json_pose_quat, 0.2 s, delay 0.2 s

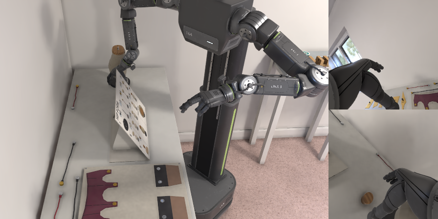R 201 -511 99, -1 1 -100, 81 -58 -1, 81, tips 13 -10 103, 17 88 105, 4 89 105, -11 90 102, -23 88 86. L 472 260 463, 50 -35 -79, -81 14 -57, 81, tips 13 10 103, 20 -89 104, 5 -89 105, -8 -33 56, -18 -33 50. Base. Camera 1168 784 1124, -58 -54 -60, -70 71 4
{"right": {"position": [0.201, -0.511, 0.099], "rotation": [0.007, -0.889, -0.457, 0.002], "gripper": 0.081, "thumb": [0.013, -0.010, 0.103], "index": [0.017, 0.088, 0.105], "middle": [0.004, 0.089, 0.105], "ring": [-0.011, 0.090, 0.102], "little": [-0.023, 0.088, 0.086]}, "left": {"position": [0.472, 0.260, 0.463], "rotation": [0.096, -0.579, 0.749, -0.307], "gripper": 0.081, "thumb": [0.013, 0.010, 0.103], "index": [0.020, -0.089, 0.104], "middle": [0.005, -0.089, 0.105], "ring": [-0.008, -0.033, 0.056], "little": [-0.018, -0.033, 0.050]}, "base": [0.000, 0.000, 0.000]}

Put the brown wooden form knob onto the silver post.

{"right": {"position": [0.199, -0.509, 0.083], "rotation": [-0.002, -0.894, -0.449, -0.001], "index": [0.017, 0.089, 0.105], "ring": [-0.011, 0.091, 0.102]}, "left": {"position": [0.471, 0.260, 0.463], "thumb": [0.013, 0.010, 0.104], "ring": [-0.009, -0.033, 0.055], "little": [-0.017, -0.033, 0.050]}}
